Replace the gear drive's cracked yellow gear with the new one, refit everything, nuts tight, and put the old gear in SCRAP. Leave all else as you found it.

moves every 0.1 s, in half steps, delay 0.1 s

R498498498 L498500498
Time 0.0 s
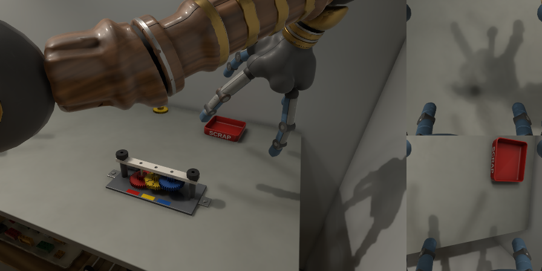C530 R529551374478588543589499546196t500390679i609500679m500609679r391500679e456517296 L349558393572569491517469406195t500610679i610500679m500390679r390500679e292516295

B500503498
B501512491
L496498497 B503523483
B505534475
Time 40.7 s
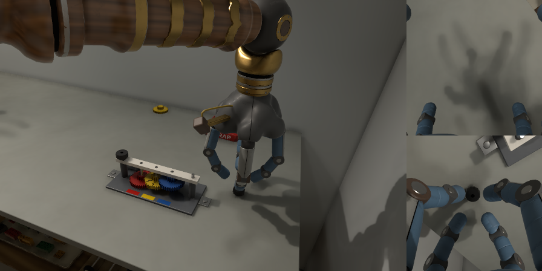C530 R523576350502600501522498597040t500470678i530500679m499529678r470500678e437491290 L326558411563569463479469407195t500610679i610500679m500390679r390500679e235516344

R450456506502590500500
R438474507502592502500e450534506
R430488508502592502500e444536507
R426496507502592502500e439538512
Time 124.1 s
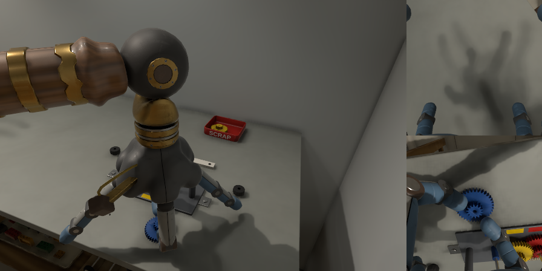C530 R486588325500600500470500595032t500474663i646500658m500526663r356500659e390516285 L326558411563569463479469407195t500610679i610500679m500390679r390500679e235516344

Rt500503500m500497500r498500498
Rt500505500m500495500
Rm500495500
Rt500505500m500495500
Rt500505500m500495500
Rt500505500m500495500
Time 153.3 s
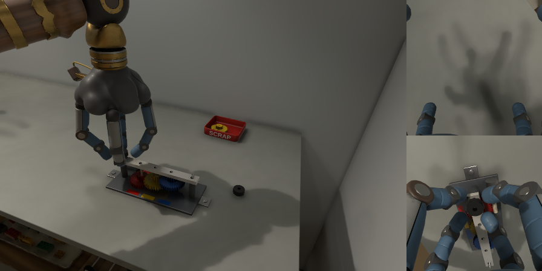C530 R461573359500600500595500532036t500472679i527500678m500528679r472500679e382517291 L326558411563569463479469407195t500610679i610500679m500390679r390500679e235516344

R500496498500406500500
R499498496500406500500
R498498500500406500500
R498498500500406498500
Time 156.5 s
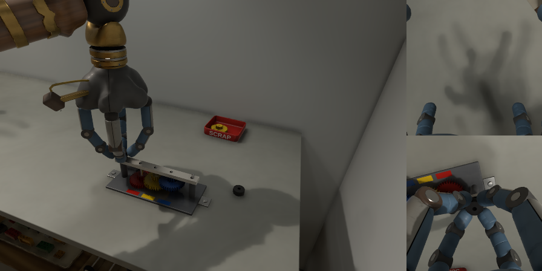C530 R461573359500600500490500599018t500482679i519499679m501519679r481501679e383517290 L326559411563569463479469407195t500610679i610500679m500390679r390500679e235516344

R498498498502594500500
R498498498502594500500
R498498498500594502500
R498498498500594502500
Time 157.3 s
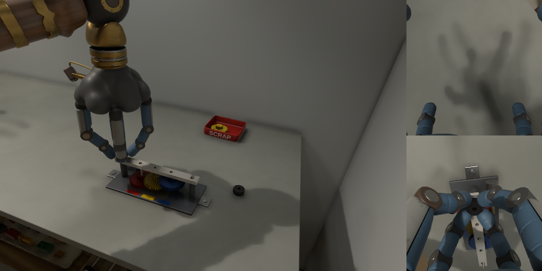C530 R461573359500600500597500522018t500482679i519501678m500520679r481500679e382517291 L326559412563569463479469407195t500610679i610500679m500390679r390500679e235516344

R498498498500594500500e507500497
R498498498500594500500
R498498498500594500500
R498498498500594500500
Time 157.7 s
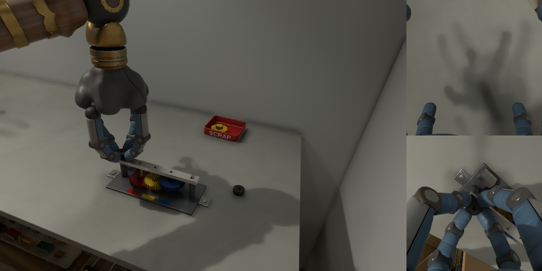C530 R461573359500600500588500452018t500481679i519500678m500519679r481500679e382517291 L326559411563569463479469407195t500610679i610500679m500390679r390500679e235516344

R498498498500596500500
R498498498500596500500
R498498498500594500500
R498498498500594500500t500511494i485501492m499485491r515498492
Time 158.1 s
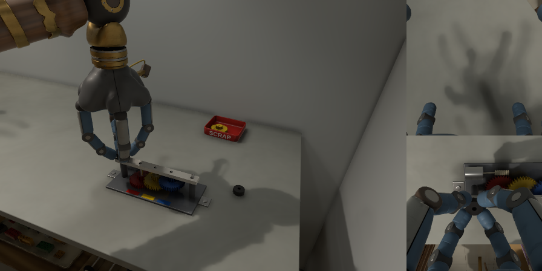C530 R461573359500600500533500406018t500481679i519500678m500519679r481500679e382517292 L326559412563569463479469407195t500610679i610500679m500390679r390500679e235516344

R498498498500594500500t500501500i500500501m500499500r501500500
R498498498500582500500t500499500i501500500m500501500r499500500
R496498497500546500500t500499500i501500500m500501500r499500500
Rt500498499i501501499m499502499r499500499
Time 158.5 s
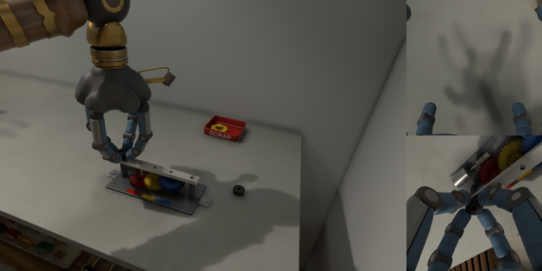C530 R461573359500600500466500406022t500480680i521500680m501521680r479500680e382517292 L326558411563569463479469407195t500610679i610500679m500390679r390500679e235516344

Rt500498499i502501499m499502499r498500499
Rt500493499i508501499m500507500r493500499
Rt500493499m500506500r494500500
R500498500500474500500t500496499i505500500
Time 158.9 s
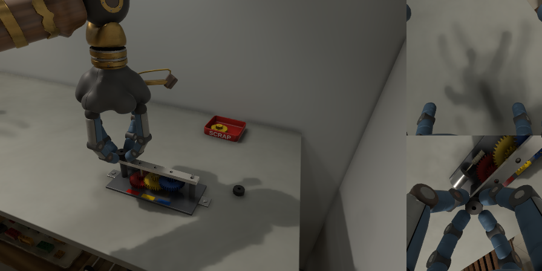C530 R460573359500600500460500408028t500476679i523500678m500523678r477500679e381517292 L326559411563569463479469407195t500610679i610500679m500390679r390500679e235516344

R500498500500436500500t500499500
R498498498500412498500
R498498498500406498500
R498498498500406500500
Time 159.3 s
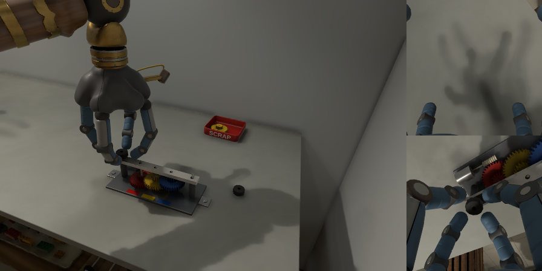C530 R461573359500600500501500400037t500472679i528501678m500528679r473500679e381517292 L326559411563569463479469407195t500610679i610500679m500390679r390500679e235516344

R498498498500406500500
R498498500500406500500
R498498500500406500500e509498495
R500498500500406500500
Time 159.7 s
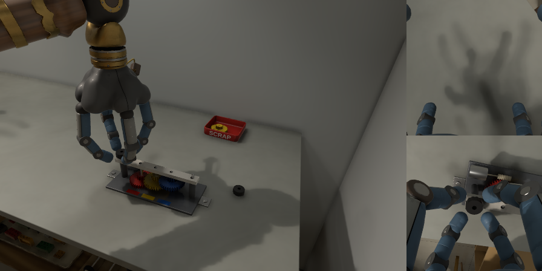C530 R461573359500600500567500426037t500472679i528501678m500528679r473500679e382517292 L326559411563569463479469407195t500610679i610500679m500390679r390500679e235516344

R500498498502406500500
R498498500502406500500
R498498498500406500500
R498498498500406500500
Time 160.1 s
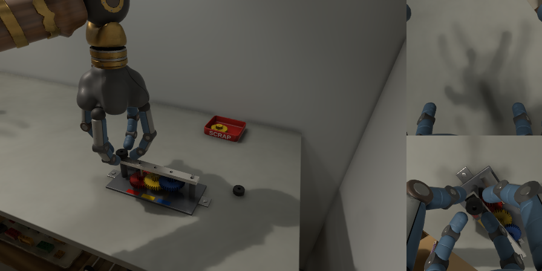C530 R461573359500600500599500489037t500472679i528501678m500528679r473500679e382517291 L326559411563569463479469407195t500610679i610500679m500390679r390500679e235516344

R498498498500406500500
R498498500500406498500
R498498500500406498500
R498500498500406500500
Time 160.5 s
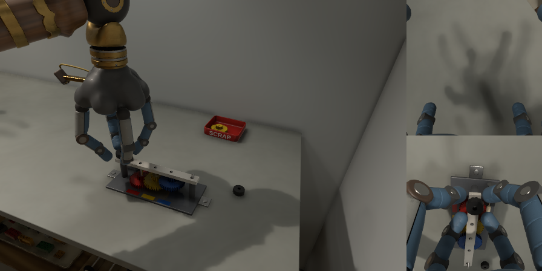C530 R461573359500600500582500558037t500472679i528501678m500528679r473500679e382517291 L326559411563569463479469407195t500610679i610500679m500390679r390500679e235516344

R500498498500406500500
R500498500500406500500e511500494
R498498500500406500500
R498498498500406500500
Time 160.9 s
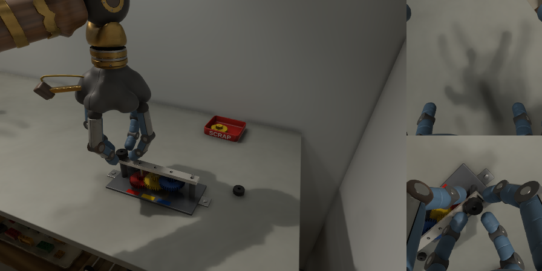C530 R461573359500600500522500597037t500472679i528501678m500528679r473500679e383517290 L326559411563569463479469407195t500610679i610500679m500390679r390500679e235516344

R498498500500406498500
R498498498500406498500
R498498498500406500500
R498498498500408500500
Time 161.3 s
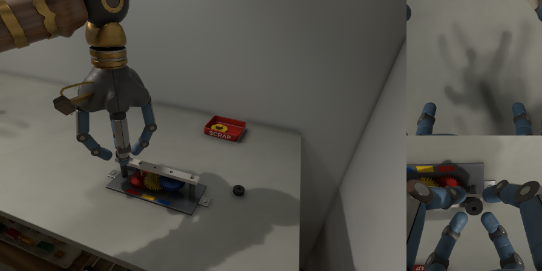C530 R461573359500600500452500588037t500472679i528501678m500528679r473500679e383517290 L326558411563569463479469407195t500610679i610500679m500390679r390500679e235516344

R498498498500406500500
R498498500500406500500
R498498500502406498500t500503500i498499500m500498500r503500500e509498493
R498498498502406498500t500505500i496499500m500496500r505500500
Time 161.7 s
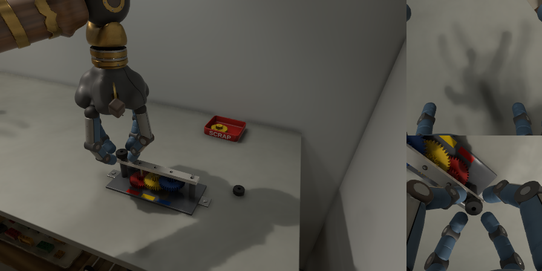C530 R461573359500600500406500534037t500472679i528501678m500528679r473500679e384517290 L326559411563569463479469407195t500610679i610500679m500390679r390500679e235516344

R498498498500408500500t500505500m500496500
R498498500500436500500t500505500i496500500m500495500r505500500
R498498498500474500500t500505500i496500500m500495500r505500500
Rt500505500i496500500m500495500r505500500
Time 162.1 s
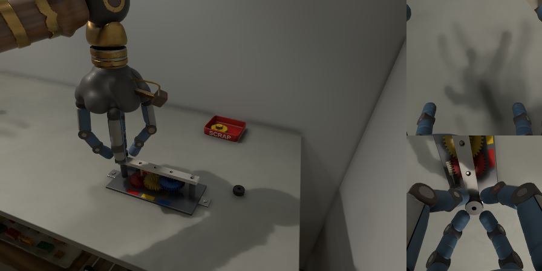C530 R461573359500600500404500472027t500477679i525500678m500524679r477500679e385517288 L326558411563569463479469407195t500610679i610500679m500390679r390500679e235516344

Rt500500499i496500500m500495500r501500499
Rt500500499i496500500m500499500r500500499
R498500498500528500500i498500500m500500499
R498500500500568500500t500508497i493500496m500491495r511500495
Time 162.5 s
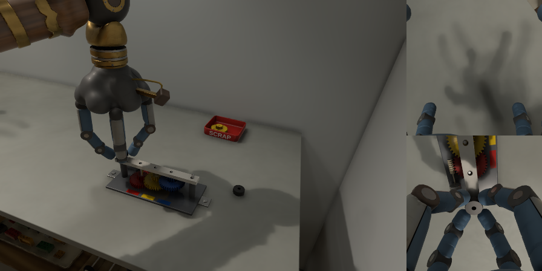C530 R461573359500600500405500469023t500478679i521500679m500521680r478500679e385517288 L326559412563569463479469407195t500610679i610500679m500390679r390500679e235516344

R498500500500590500500t500515493i484501490m500481489r522499489
R498498500500594500500t500520489i474501483m500472483r529499483
R498498498500594500500t500520488i473501483m499471482r529499482
R498498498500594500500i474501483
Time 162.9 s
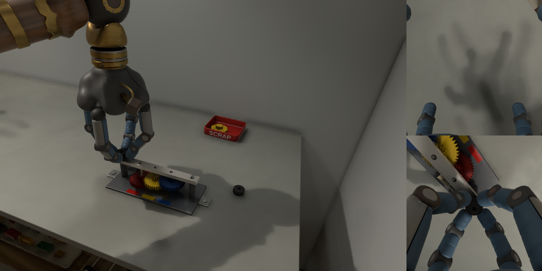C530 R461573359500600500404500529019t500481678i519499678m501519678r481501678e384517289 L326559412563569463479469407195t500610679i610500679m500390679r390500679e235516344

R498496498500594500500m498472483
R498498498500594500500
R498498498500594500500
R498496498500596502500
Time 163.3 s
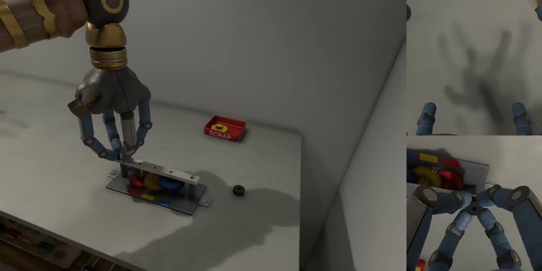C530 R461573359500600501448500585018t500481678i519499678m501519678r481501678e383517290 L326559411563569463479469407195t500610679i610500679m500390679r390500679e235516344

R498498498500596502500
R498498498500594500500
R498498498500594500500
R498498498500594502500
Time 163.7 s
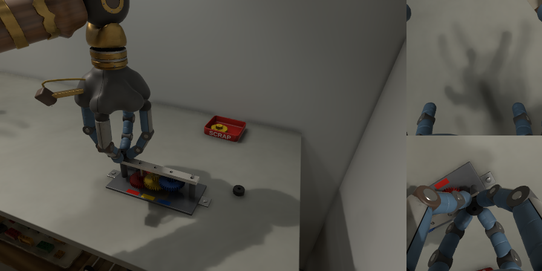C530 R461573359500600501518499598018t500481678i519499678m501519678r481501678e382517291 L326559412563569463479469407195t500610679i610500679m500390679r390500679e235516344

R498498498500594502500i474502484m498472482r528497483
R498498498500594500500e507498497
R498498498500594500500
R498498498500594500500
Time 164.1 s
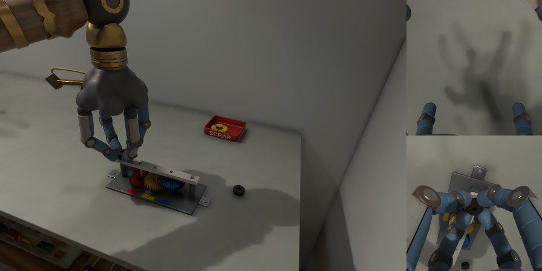C530 R461573359500600500584500554018t500481678i519499678m501519678r482501678e383517291 L326558412563569463479469407195t500610679i610500679m500390679r390500679e235516344

R498498500500594502500
R498498498500594502500
R498498498500594500500
R498498498500594500500
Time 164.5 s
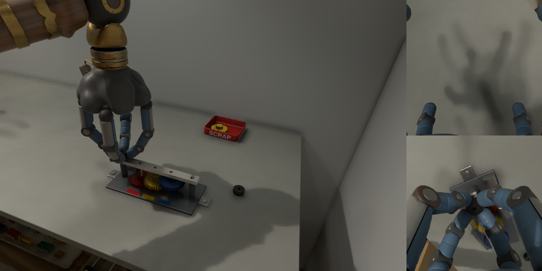C530 R461573359500600500600500493018t500481678i519499678m502519678r482501678e383517291 L326559411563569463479469407195t500610679i610500679m500390679r390500679e235516344

R498498498500594500500
R498498498500594500500t501520488i474503483m497472482
R498498498500594500500
R498498498500594500500
